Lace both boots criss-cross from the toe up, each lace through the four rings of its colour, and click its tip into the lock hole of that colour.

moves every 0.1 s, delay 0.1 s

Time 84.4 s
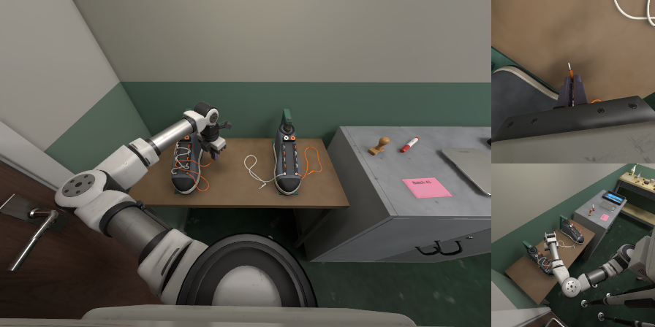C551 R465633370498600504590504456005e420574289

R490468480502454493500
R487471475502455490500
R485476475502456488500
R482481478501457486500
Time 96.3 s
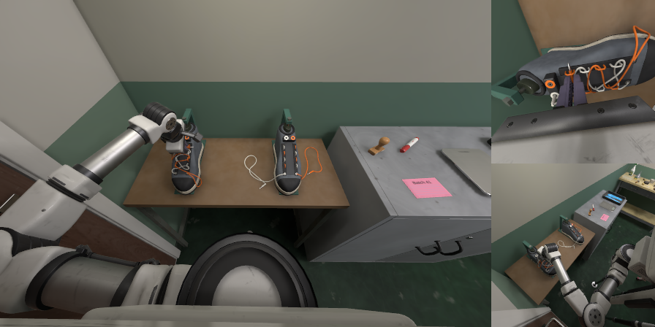C551 R439618368499590543502543410006e410572257

hold
R500499500
R499494496
R499488493
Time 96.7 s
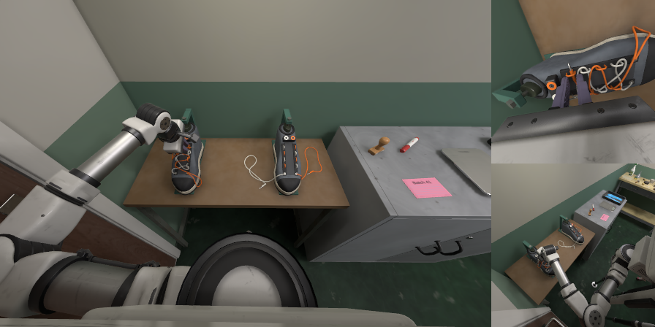C551 R439618368501590543501543410015e410572257

R501488494
R503492497
R503497498
R502499499
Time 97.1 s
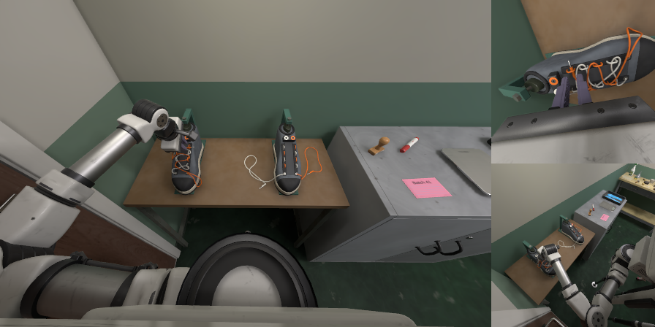C551 R440614366501590543501543410015e410570255

hold
hold
hold
R513501501
R523503502
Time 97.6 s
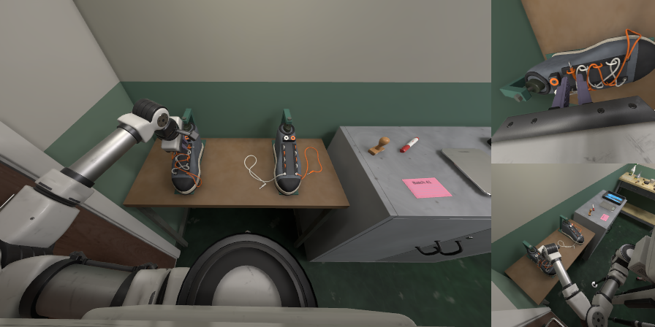C551 R441614366501590543501543410015e410570256

R519508504
R506512506
R500512505
R499509504500500500485
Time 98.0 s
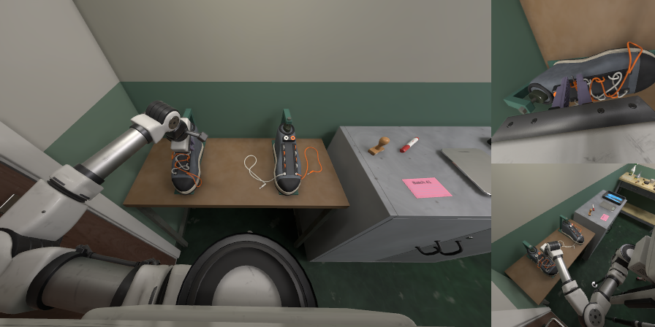C551 R446618368501590543501543410015e411571259

R500505503
hold
hold
hold
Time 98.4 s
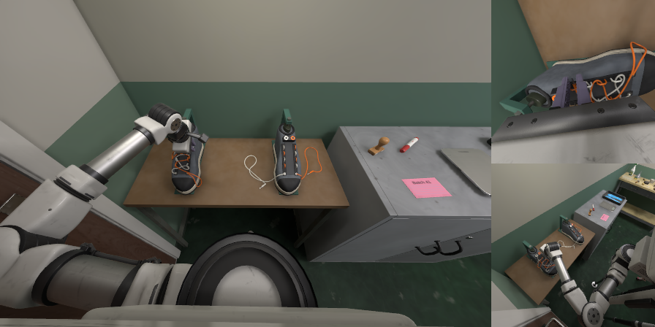C551 R446619368500591543501543409005e411571260

hold
R501502501
R506501501
R514500501500499499500
R526499500498495497500
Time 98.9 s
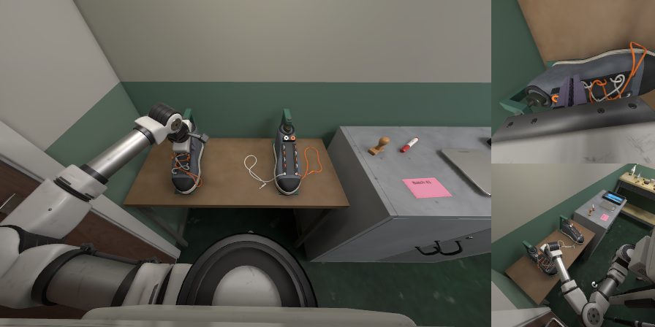C551 R448619368501590543502543410005e411571261

R533495499496489495500
R536482500494480491500
R534469501492473489500
R528454502492475491500
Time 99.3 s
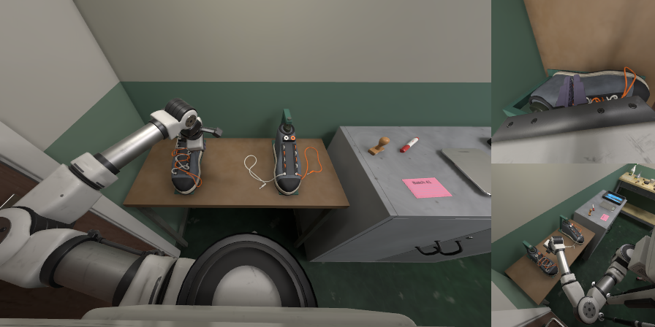C551 R462612368500594535529534410005e413565271

R522444502494481493500
R519439503496485494500
R519439503496486495500
R519440503496486496500
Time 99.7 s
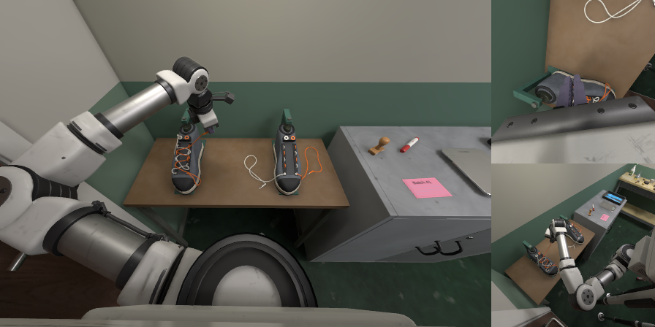C551 R471588369501596528553524418005e420550280

R518443503496486497500
R516450503496487497500
R513462503496488497500
R506492504497488497500
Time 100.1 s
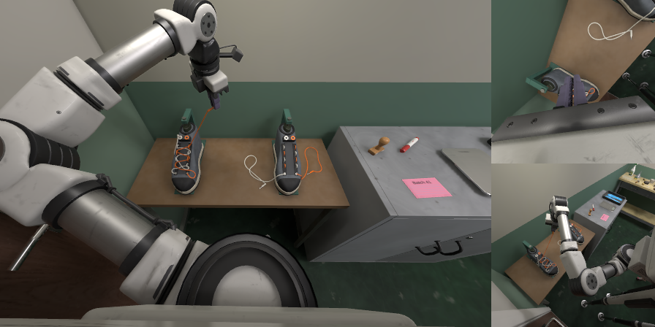C551 R477569370500597523567517427005e428537286

R500523505497487497500
R494548506496487497500
R493559506496488498500
R492563506497489498500
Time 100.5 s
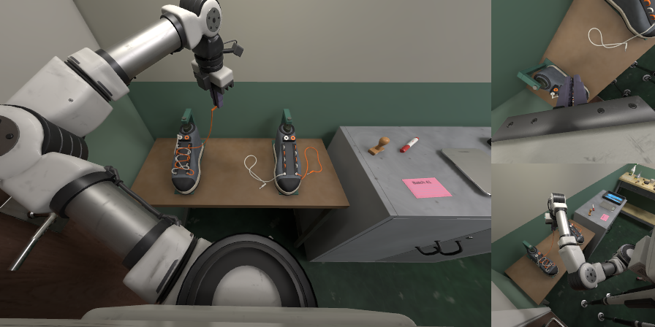C551 R477579372500598518579511440005e427542289

R492563506497489498500
R491563506497489498500
R492563506497489498500e494531507
R492563506497489499500e496533509
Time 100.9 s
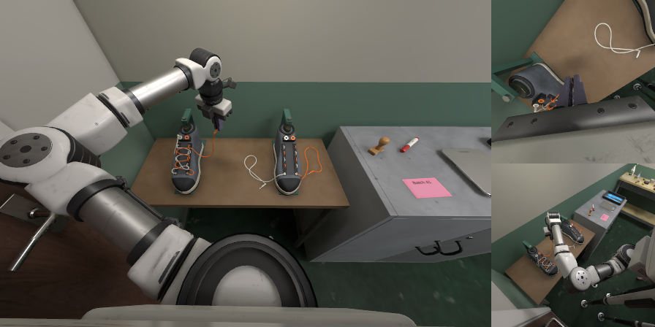C551 R473606375500599513588506453005e424554291

R492563506497488499500e498531509
R492561508497485499500
R493559511495481498500
R495551517493476499500
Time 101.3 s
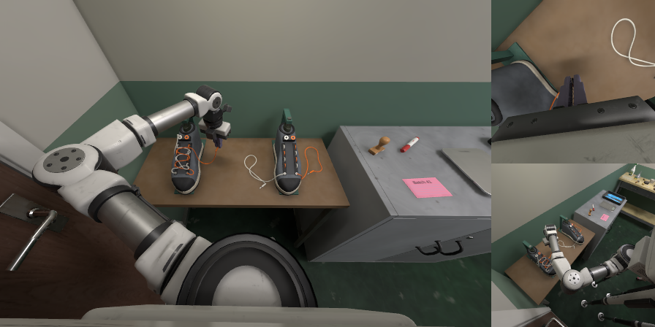C551 R470631378500600508596502472005e424566297

R497542522493473499500
R499530521496481500500
R500521517
R500511510
